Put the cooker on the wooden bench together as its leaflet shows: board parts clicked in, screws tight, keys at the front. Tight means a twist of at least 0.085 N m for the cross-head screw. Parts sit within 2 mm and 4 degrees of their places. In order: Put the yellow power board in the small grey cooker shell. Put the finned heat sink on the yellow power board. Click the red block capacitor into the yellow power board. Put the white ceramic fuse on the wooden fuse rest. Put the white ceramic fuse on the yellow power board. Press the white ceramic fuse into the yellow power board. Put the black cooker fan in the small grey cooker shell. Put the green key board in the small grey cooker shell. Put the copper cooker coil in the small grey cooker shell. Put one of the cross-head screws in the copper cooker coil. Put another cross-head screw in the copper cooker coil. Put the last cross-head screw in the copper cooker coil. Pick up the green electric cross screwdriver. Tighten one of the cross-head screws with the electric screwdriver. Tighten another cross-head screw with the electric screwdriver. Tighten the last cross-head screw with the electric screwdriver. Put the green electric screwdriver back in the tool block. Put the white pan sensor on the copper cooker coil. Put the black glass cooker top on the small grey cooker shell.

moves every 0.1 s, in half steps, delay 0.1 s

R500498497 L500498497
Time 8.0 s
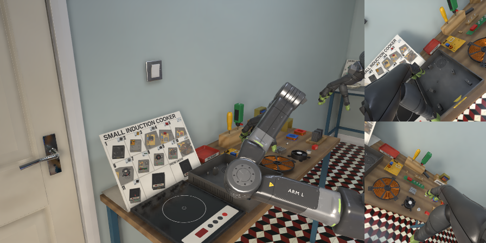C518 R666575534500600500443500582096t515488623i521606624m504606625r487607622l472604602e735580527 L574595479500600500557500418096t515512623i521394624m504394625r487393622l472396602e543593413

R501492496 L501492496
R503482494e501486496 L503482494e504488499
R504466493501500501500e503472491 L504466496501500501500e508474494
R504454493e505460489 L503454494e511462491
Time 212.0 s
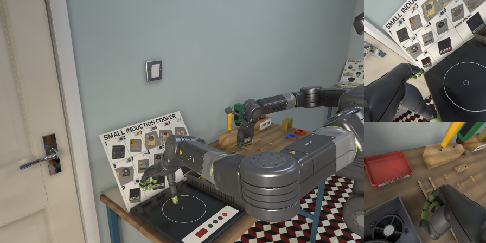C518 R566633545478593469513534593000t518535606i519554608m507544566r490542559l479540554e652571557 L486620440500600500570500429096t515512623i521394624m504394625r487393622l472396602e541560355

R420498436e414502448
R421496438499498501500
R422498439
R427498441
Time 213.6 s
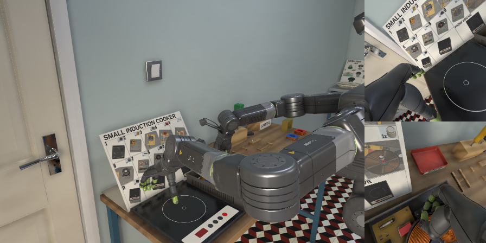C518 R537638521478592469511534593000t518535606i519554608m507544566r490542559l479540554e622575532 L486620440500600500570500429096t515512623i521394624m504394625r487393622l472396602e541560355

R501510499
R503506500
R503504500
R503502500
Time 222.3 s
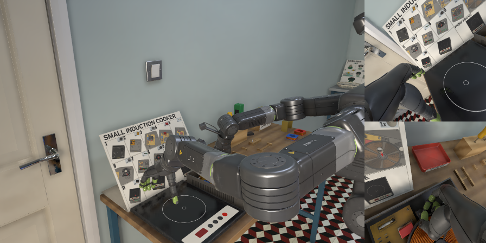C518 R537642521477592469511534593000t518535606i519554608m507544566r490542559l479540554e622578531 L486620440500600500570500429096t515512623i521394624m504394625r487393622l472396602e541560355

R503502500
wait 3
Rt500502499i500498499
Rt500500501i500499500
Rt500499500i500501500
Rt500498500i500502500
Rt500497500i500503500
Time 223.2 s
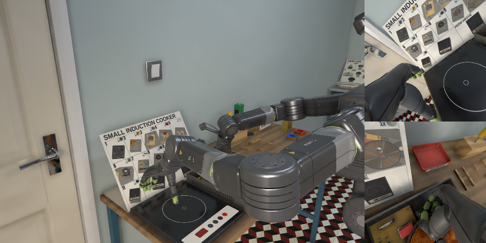C518 R537642521477592469511534593000t518535606i519555608m507544566r490542559l479540554e622578531 L486620440500600500570500429096t515512623i521394624m504394625r487393622l472396602e541560355

hold
Ri499504500m500500502r500499502l500500501
Rt500501500m500499505r500498503l500500502
R503488500m499500506r500499505l500500503
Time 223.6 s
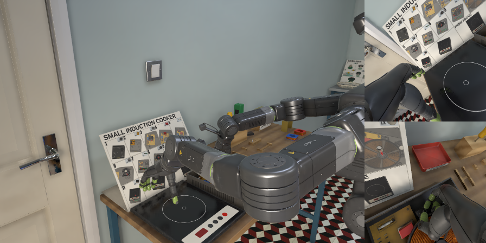C518 R537642521478592469511534593003t518532606i519558608m507544567r490542560l479540554e622578531 L486620440500600500570500429096t515512623i521394624m504394625r487393622l472396602e541560355

R503470500m499500502e496480504
R503456500m500500502r500500502l500500502
R501450501m500500502r500500502
R503460500
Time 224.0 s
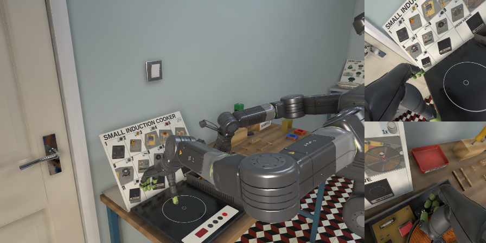C518 R537637521477592469511534593003t518534606i518560608m506544572r490540564l478540558e622574532 L486620440500600500570500429096t515512623i521394624m504394625r487393622l472396602e541560355

Rm500500502l500499501
Rl501499502
R503498500l500499501
Rl500500501
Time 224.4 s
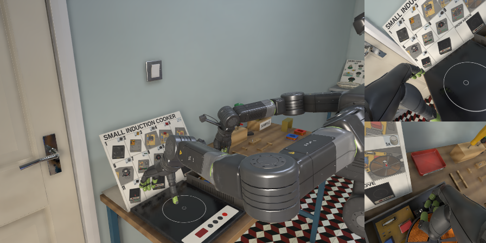C518 R537633521477592469511534593003t518534606i518560608m506543574r490540566l479539559e622573533 L486620440500600500570500429096t515512623i521394624m504394625r487393622l472396602e541560355

R506486503
R514468508
R534466525
R562480545500498500500e552488558
R583498563500496500500e574496571
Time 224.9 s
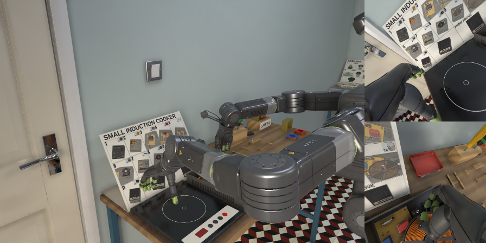C518 R539628523477592469511534593003t518534606i518560608m506543574r490540566l478539560e624571536 L486620440500600500570500429096t515512623i521394624m504394625r487393622l472396602e541560355

R590502568500496500500e583500569
R589502566500496500500e586500561
R589504566e587500553
R590504568500496500500t500499500e591498549
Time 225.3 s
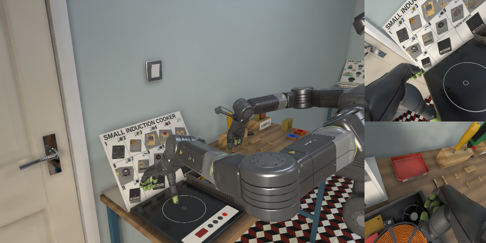C518 R556629536478592469508534594003t518534606i518560608m506543574r490540566l478539560e641570551 L486620440500600500570500429096t515512623i521394624m504394625r487393622l472396602e541560355

R589502566
R589502566499496499500
R590502568
R589502569500496500500i500501500e592494522
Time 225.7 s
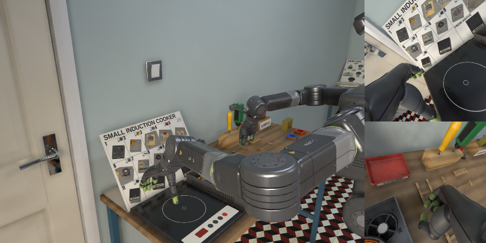C518 R574630550479592468506534594004t518533606i518560608m506543574r490540566l478539560e660570560 L486620440500600500570500429096t515512623i521394624m504394625r487393622l472396602e541560355

R588502570e589488517
R579502573501496499500
R570502584
R553502595500496500500
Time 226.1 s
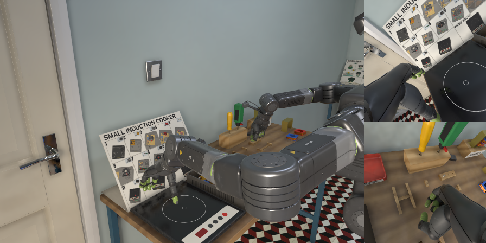C518 R593630567480593468504534594004t518533606i518561608m506543574r490540566l478539560e682568564 L486620440500600500570500429096t515512623i521394624m504394625r487393622l472396602e541560355

R537504605
R525504607500496500500
R519504607e493494502
R516504607500498500500
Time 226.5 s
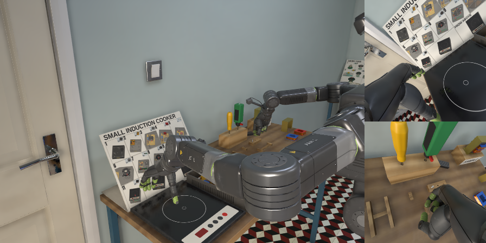C518 R599631586481592467502534594004t518533606i518561608m506543574r490540566l478539560e686569564 L486620440500600500570500429096t515512623i521394624m504394625r487393622l472396602e541560355

R515506606501498501500
R513518582501498501500
R508538547
R502540513
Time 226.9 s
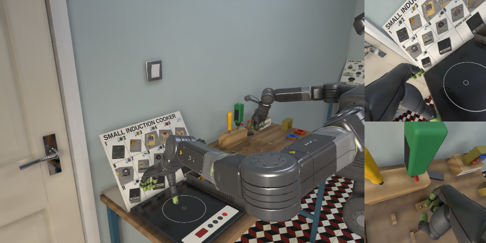C518 R602634607481592466500534594004t518533606i518561608m506543574r490540566l478539560e682569564 L486620440500600500570500429096t515512623i521394624m504394625r487393622l472396602e541560355

R501522501
hold
hold
hold
